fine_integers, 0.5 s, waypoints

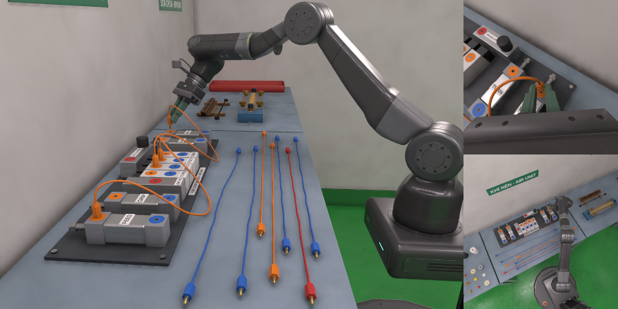R 751 -281 894, 50 42 -76, 64 -77 0, 14. Base. Camera 456 857 1194, 9 -93 -34, -100 -9 -1
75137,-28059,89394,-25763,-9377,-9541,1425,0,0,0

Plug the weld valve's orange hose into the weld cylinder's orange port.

75005,-28010,88526,-25763,-9379,-9540,22,-2,-15,-1
